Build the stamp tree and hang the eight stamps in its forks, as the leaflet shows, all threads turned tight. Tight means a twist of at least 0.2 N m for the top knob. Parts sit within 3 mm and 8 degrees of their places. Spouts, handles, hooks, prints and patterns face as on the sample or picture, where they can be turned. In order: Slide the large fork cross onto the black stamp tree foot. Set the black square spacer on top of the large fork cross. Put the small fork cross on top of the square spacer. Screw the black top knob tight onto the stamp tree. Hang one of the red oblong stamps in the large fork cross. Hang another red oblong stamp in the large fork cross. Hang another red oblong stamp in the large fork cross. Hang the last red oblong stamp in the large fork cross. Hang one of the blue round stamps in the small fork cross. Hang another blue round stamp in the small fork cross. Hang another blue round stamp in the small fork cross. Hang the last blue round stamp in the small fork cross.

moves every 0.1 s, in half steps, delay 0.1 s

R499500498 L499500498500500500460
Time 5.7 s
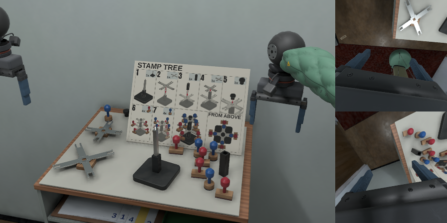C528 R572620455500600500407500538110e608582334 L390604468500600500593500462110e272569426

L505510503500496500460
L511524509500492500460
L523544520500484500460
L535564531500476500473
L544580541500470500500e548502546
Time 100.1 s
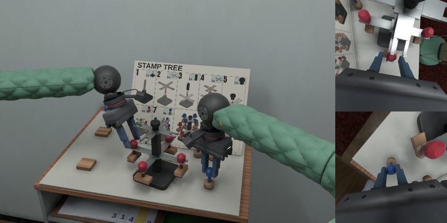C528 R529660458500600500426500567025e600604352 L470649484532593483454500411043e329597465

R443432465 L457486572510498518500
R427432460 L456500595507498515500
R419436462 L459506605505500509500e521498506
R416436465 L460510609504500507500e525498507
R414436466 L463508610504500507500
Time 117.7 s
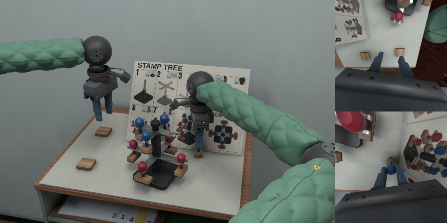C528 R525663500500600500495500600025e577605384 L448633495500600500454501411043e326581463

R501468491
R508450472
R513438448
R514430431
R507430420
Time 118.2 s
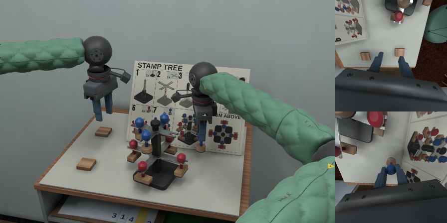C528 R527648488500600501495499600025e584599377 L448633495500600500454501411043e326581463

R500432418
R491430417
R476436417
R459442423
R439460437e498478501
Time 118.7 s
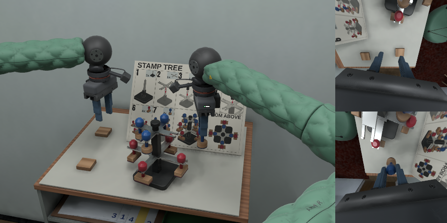C528 R522632468500600501495499600025e593592365 L448633495500600500454501411043e326581462

R423474455
R432486475
R451494490
R476500497
R493500498
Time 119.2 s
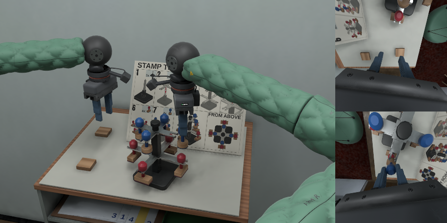C528 R509629464500600500495500600025e590589368 L448633495500600500454500411043e326581463

hold
hold
R492500500
R483502505
R476502510
R473504513
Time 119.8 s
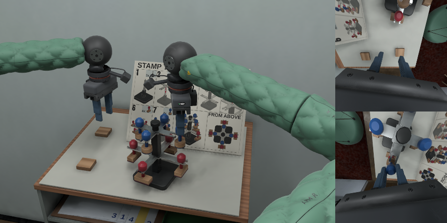C528 R507629465500600500495500600025e588589371 L448633495500600500454501411043e326581462

R476504510
R483506505
R492510502
R497512499
R499510498
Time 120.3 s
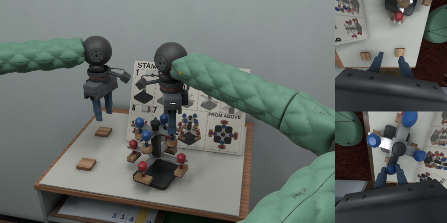C528 R502631467500600500495500600025e586590374 L448633495500600500454501411043e326581463

hold
hold
hold
R501500497500500500518
hold
hold
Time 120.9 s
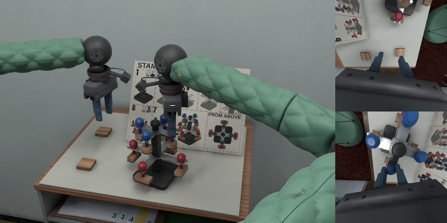C528 R502631467500600500495500600037e586590374 L448633495500600500454501411043e326581462

hold
R499490498
R500474500
R501458491
R507450475
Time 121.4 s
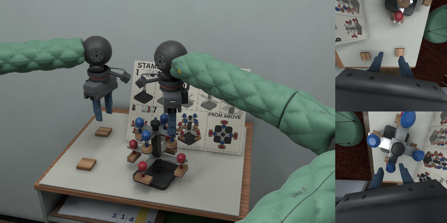C528 R502625466500600500495500600043e586588374 L448633495500600500454500411043e326581463

R513458448
R520478414
R523496392
R523504386e547506429
R520508389e545504428
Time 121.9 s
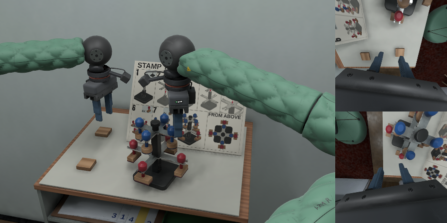C528 R507621446500600500495500600043e596586359 L448633495500600500454501411043e326581462

R519510392e539504429
R516510409
R511508434
R507508460
R501506483
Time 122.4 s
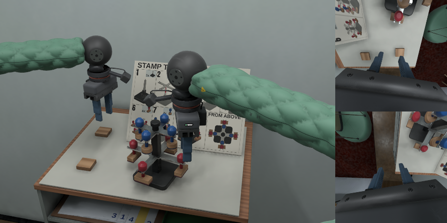C528 R511623425500600500495500600043e604587344 L448633495500600500454501411043e326581463

hold
hold
hold
R499500496
hold
hold
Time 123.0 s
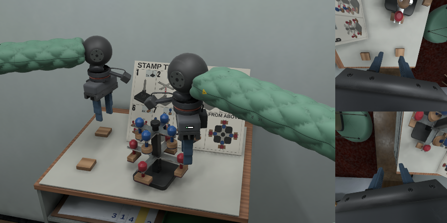C528 R511623425500600500495500600043e604587343 L449633495500600500454501411043e326581463

hold
hold
hold
hold
hold
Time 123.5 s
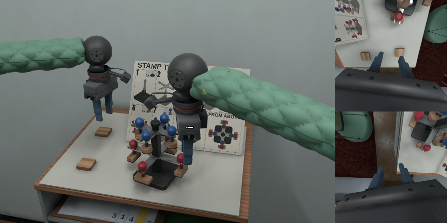C528 R511623425500600500495500600043e604587343 L449633495500600500454501411043e326581463

hold
hold
hold
hold
hold
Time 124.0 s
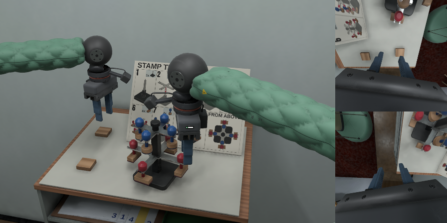C528 R511623425500600500495500600043e604587343 L449633495500600500454501411043e326581463

done
